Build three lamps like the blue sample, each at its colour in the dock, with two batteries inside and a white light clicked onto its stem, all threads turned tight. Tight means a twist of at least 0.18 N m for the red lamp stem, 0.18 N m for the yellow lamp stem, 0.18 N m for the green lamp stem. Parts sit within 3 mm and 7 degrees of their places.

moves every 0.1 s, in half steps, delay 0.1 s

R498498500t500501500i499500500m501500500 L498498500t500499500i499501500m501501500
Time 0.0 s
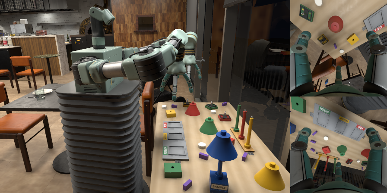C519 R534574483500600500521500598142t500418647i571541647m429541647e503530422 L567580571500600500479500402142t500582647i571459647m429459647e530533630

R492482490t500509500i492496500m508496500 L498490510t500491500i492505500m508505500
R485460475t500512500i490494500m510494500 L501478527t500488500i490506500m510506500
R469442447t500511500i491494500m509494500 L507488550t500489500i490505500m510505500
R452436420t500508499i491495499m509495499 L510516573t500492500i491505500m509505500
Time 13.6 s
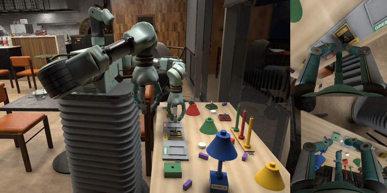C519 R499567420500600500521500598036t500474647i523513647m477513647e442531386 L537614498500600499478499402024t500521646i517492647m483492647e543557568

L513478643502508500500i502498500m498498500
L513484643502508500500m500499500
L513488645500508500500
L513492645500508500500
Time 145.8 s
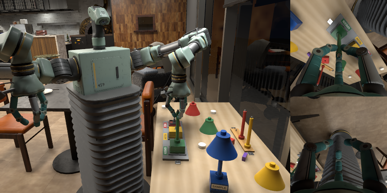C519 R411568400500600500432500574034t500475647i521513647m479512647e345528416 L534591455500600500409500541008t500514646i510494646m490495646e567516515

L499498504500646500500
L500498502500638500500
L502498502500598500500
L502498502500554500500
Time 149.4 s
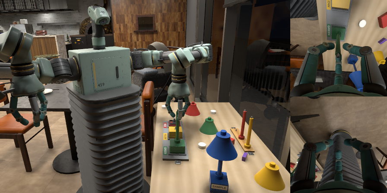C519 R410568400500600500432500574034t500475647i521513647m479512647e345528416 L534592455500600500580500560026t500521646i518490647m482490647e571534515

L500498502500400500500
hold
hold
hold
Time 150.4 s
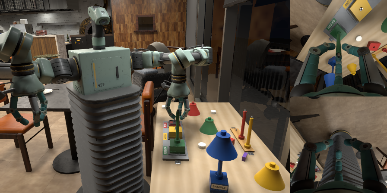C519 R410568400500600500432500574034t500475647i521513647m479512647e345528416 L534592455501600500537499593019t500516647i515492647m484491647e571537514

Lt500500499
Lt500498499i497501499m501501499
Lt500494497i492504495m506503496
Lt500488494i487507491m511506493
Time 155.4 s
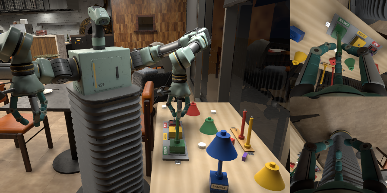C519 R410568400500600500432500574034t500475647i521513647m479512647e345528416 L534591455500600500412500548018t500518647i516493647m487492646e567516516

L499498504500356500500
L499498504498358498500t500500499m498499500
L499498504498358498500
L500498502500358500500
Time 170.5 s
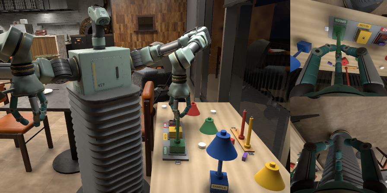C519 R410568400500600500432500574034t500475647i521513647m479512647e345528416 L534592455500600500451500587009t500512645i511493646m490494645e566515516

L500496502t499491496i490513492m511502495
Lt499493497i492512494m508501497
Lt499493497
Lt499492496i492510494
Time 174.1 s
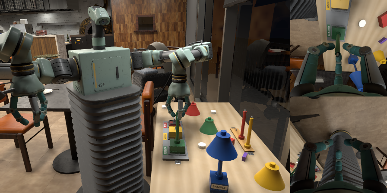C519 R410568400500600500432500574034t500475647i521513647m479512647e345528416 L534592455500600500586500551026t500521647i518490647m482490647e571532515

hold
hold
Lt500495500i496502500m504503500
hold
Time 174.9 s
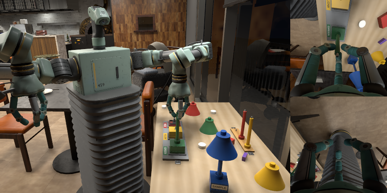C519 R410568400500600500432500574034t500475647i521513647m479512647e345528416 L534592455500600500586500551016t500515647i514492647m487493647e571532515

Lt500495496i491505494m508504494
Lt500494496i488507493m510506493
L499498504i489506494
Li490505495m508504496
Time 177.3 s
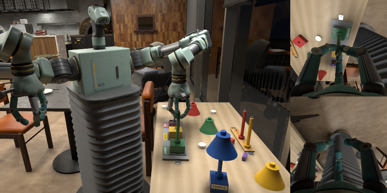C519 R410568400500600500432500574034t500475647i521513647m479512647e345528416 L534592456501600500411501455009t500511644i512493646m489496645e568518516

L500496502500614500500
L502496502500572500500
Lt499496498i494510495m511497496
Lt499495498i494512494m512497495
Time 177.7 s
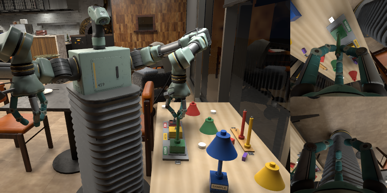C519 R410568400500600500432500574034t500475647i521513647m479512647e344528416 L534592455501600500402501520009t500511644i511492646m489497645e567516516

Lt499494497i492513493m514497494
L499496504t499492496i490514492m515499493
L499496504500498500500t499493496i491509494m510502495
L499496504500484500500t500497499i497503498m502502499
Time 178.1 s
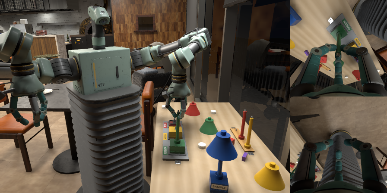C519 R410568400500600500432500574034t500475647i521513647m479512647e345528416 L534592455501600500403501524009t500513645i512493646m492493644e567516516

L500500502500472500500t500500499i501499500m497502501
L500518502500474500500t500501500i502498500m496501501
L502540502t500502499i503497500m495501500
L501560504500494500500t500503500i504497500m495500500
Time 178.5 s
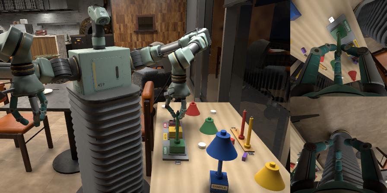C519 R410568400500600500432500574034t500475647i521513647m479512647e345528416 L534592455500600500401500513012t500515645i512493646m491492645e567517515

L502568502m496500500
L501564504t500502500
L499556504
L499540504t500501500m498499500
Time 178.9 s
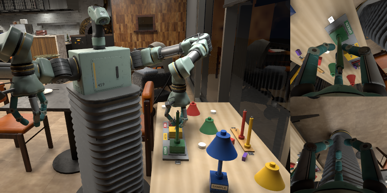C519 R411568399500600500432500574034t500475647i521513647m479512647e345528416 L534603455500600500401500510020t500518645i516490646m486492645e568523513

L499528504t500501501i501500501m498498501
L499518504t500502501m497498501
L501512504i501500501
Li501500500
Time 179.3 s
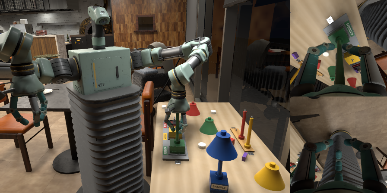C519 R410568400500600500432500574034t500475647i521513647m479512647e344528416 L534609456501600500401501510023t500520646i517490646m484491646e569527512

hold
hold
Lt500492500i494504500m506504500
Lt500497499i496502498m503502499
Lt500488494i483509491m516509491
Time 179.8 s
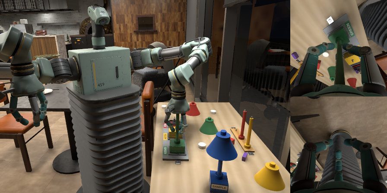C519 R410568400500600500432500574034t500475647i521513647m479512647e345528416 L534609455501600500401501510023t500519646i517490647m483490646e569527512

Lt500501500i496502500m504502500
Lt500503501i500500502m500500502
Lt500492497i493504496m507504496
Lt500480489i478513483m522512483
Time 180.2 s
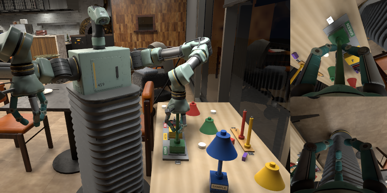C519 R410568400500600500432500574034t500475647i521513647m479512647e345528416 L534609455501600500401501510013t500517646i511493646m489494646e569527512

Lt500472481i469518471m531518471
Lt500474482i471517473m529517473
Li472517474m528517474
L502502502500514500500t500475484m527517475
L502502502500542500500
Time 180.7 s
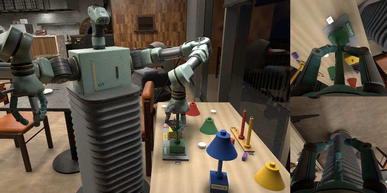C519 R410568400500600500432500574034t500475647i521513647m479512647e345528416 L534609456500600500401500511007t500514644i508494644m492494644e569527512

L502502502500558500500
L501502504500554500500
L501502504500540500500
L501502504500530500500t500475483i475519475m529516474
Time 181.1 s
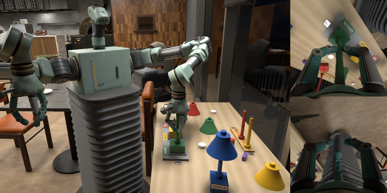C519 R410568400500600500432500574034t500475647i521513647m479512647e345528416 L534609455500600500407500537007t500514644i507493643m490496644e568526512

L501502504502528500500
L501502504502528500500
L501502504502528500500
L501502504500526500500i476520476m530515474
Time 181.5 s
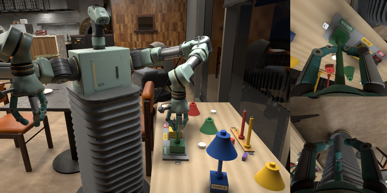C519 R410568400500600500432500574034t500475647i521513647m479512647e345528416 L534609455500600500414500551007t500514644i506493643m490496644e568526512

L501502506500526500500
L501502506502526498500
L501502506502526498500
L501502504502526498500i477521476m530514474
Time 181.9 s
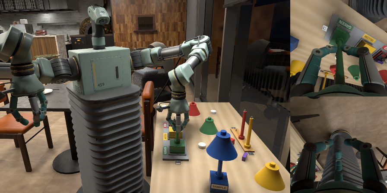C519 R410568400500600500432500574034t500475647i521513647m479512647e345528416 L534609455500600500422500563007t500514644i506493643m490496644e568525512

L503502507502528500500
L503502507502528500500
L501502504500528500500
L501502504500526500500i478523475m530512474
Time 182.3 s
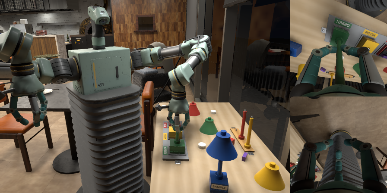C519 R410568400500600500432500574034t500475647i521513647m479512647e345528416 L534609455500600500432500574007t500514644i506492643m490497644e568525512

L501502504500526500500
L501502504500526500500
L501502504500528500500t499475484i479525476m531511475
L501502504500528500500
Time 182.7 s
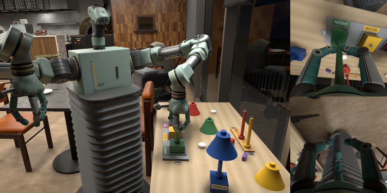C519 R410568400500600500432500574034t500475647i521513647m479512647e345528416 L534609455500600500444500583007t500513644i505491643m490497643e568524512

L501502504500528500500
L501502504500528498500t499475484i480526476m532510475
L501502504500528500500
L501502504500528500500t499475483i480527475m532509475
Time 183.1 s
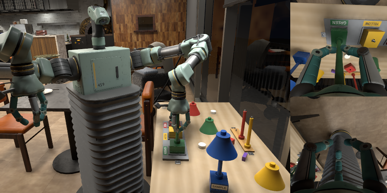C519 R410568400500600500432500574034t500475647i521513647m479512647e345528416 L534609455500600500457500590007t500513644i506491643m491498643e567524511

L501502504500526500500
L499502504500526500500t499475483i480529474m531507475
L499502504500528500500
L499502504500528502500
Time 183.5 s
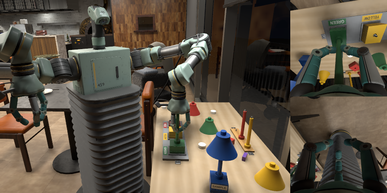C519 R410568400500600500432500574034t500475647i521513647m479512647e345528416 L534609455501600500470500595006t500513644i506491643m491498643e567523511

L499502504500524502500t499475483i481530474m531506476
hold
Lt499475483i481531474m531505477
Lt499475483i481532473
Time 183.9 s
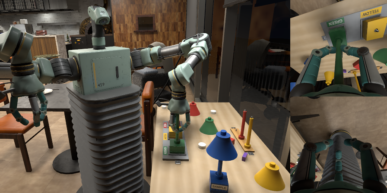C519 R410568400500600500432500574034t500475647i521513647m479512647e345528416 L534609455501600500481500598006t500513644i506491644m492498643e567523511

Lt499475483m530504478
Lt499475483
Lt499480488i483526479m522507484
Lt500493497i493508495m508501496
Lt500501500i501500500m499500500
Lt500502500i502499500m498499500
Lt500503500i503499500m498499500
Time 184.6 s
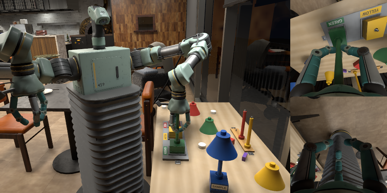C519 R410568400500600500432500574034t500475647i521513647m479512647e345528416 L534609455501600500482500598009t500515645i506489644m491497644e567522511

Lt500504500i504499500m498498500
Lt500515501i517494501m485490501
L501504504t500516502i520494502m478485502
Lm483488502
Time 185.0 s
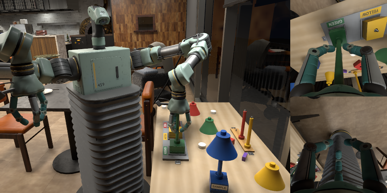C519 R410568400500600500432500574034t500475647i521513647m479512647e345528416 L534609455500600500482500598027t500525645i516486645m483492644e567523511

Lm492494502
Li504499501
Lt500501500m500500501
L501498504
L501474504
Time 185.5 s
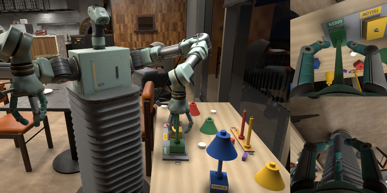C519 R410568400500600500432500574034t500475647i521513647m479512647e345528416 L534609455500600500482500598051t500533647i529483646m471483647e567523511

L499440504
L500400502
L499374506
L504364513500494500500
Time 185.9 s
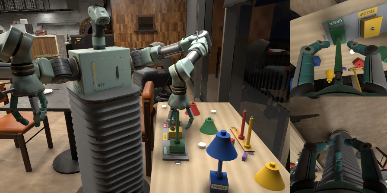C519 R411568399500600500432500574034t500475647i521513647m479512647e345528416 L534602455500600500482500598052t500534646i529483647m471483647e567518513

L514372525500484500500e485426546
L536408556502462500500
L556450588502440500500
L572486612500430500500
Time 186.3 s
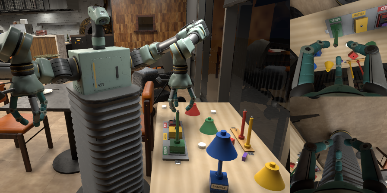C519 R410568400500600500432500574034t500475647i521513647m479512647e345528416 L535583457500600500477501597052t500534646i529483647m471483647e565506521

L578506621500430500500
L580518623500434500500
L576524623500438500500
L575528620500442500500e519564632
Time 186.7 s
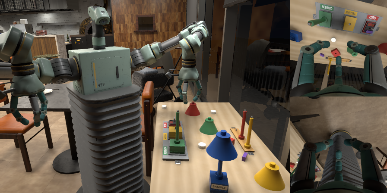C519 R411568400500600500432500574034t500475647i521513647m479512647e345528416 L549581477500600500439500579052t500534646i529483647m471483647e571509543

L575532618502444500500e513574631
L577534619502446500500e506588625
L577534619502446498500e497588624
L577536619500446498500e487596620
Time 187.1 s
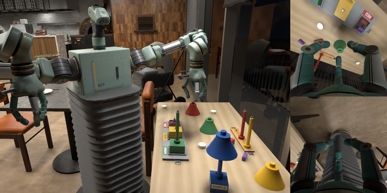C519 R410568400500600500432500574034t500475647i521513647m479512647e345528416 L561586497499600500416500555052t500534646i529483647m471483647e574520566

L575538618500446498500
L575542618500448498500
L575542618502448498500
L575544616502448498500
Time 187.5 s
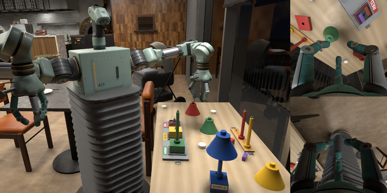C519 R411568400500600500432500574034t500475647i521513647m479512647e345528416 L574592516500600499404500527052t500534646i529483647m471483647e570536587

L573544616502446500500
L574546614502446500500
L574548614500446498500
L574552614502444498500
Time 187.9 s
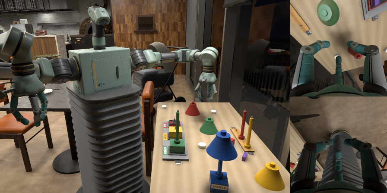C519 R411568400500600500432500574034t500475647i521513647m479512647e345528415 L587600535499600500400499496052t500534646i529483647m471483647e563549601

L572554614500442498500
L571558609502442498500
L565560604500446498500
L556560590500456498500
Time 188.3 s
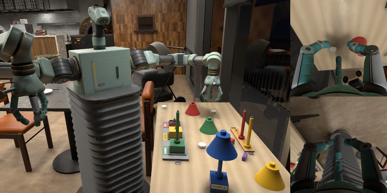C519 R411568400500600500432500574034t500475647i521513647m479512647e345528415 L600609553500600500407500464052t500534646i529483647m471483647e556556609

L545560574500470498500
L529556548500482498500
L515550527e502496498
L506534511500496498500
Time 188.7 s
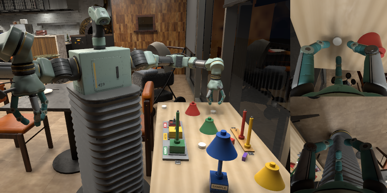C519 R411568400500600500432500574034t500475647i521513647m479512647e345528415 L608620566500600500416500446052t500534646i529483647m471483647e554559611

hold
hold
L498498500500500500500
hold
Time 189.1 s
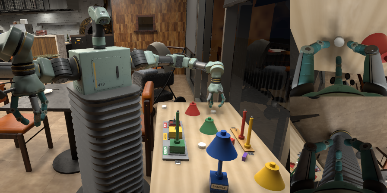C519 R411568400500600500432500574034t500475647i521513647m479512647e345528415 L609625567500600500417500444052t500534646i529483647m471483647e554558611

hold
L496514499
L496532499e507486495
L496546499e514482489
L496552499e512480490
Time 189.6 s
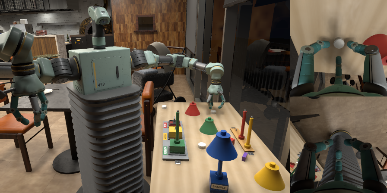C519 R411568400500600500432500574034t500475647i521513647m479512647e345528415 L609628567500600500417500444052t500534646i529483647m471483647e554557611

L496542499e515486487
L498532502
hold
hold
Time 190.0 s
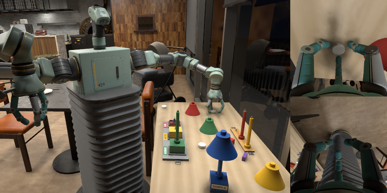C519 R411568400500600500432500574034t500475647i521513647m479512647e345528415 L609635567500600500417500444052t500534646i529483647m471483647e556555609

hold
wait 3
L496498499
L494496497
hold
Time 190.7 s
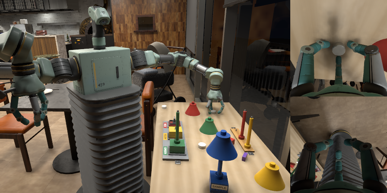C519 R411568400500600500432500574034t500475647i521513647m479512647e345528415 L609636567500600500417500444052t500534646i529483647m471483647e556554609

hold
hold
Lt500496500i497503500m504502500
Lt500495500i496503500m505503500
Li496503500
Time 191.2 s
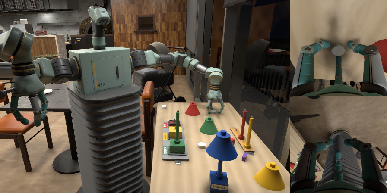C519 R411568400500600500432500574034t500475647i521513647m479512647e345528415 L608636567500600500417500444048t500532646i528484647m472484647e556554609

Lt500495500i496503500m505503500
Lt500495500i496503500m505503500
Li496502500m505503500
Lt500495500i495502500m505503500
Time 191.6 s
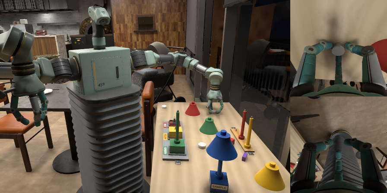C519 R411568400500600500432500574034t500475647i521513647m479512647e345528415 L608636567500600500417500444036t500525646i523487647m478487647e556554609

Lt500495500i498501500m501500500
Lt500497499i495502498m505503498
Lt500491496i486508494m515508493
Lt500484492i478513488m523514487
Lt500482491i475514486m525514485
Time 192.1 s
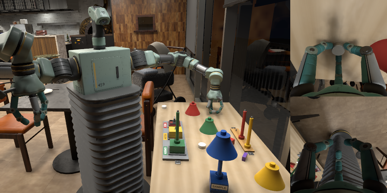C519 R411568400500600500432500574034t500475647i521513647m479512647e345528415 L608636567500600500417500444032t500523647i521488647m480488647e556554609

Li476514486
hold
hold
L494470497
L490442488
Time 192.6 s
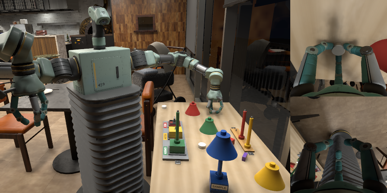C519 R411568400500600500432500574034t500475647i521513647m479512647e345528415 L608636567500600500417500444030t500522646i521488646m481489646e556554609

L474418464
L457408439
L442408420500500502500
L436414408
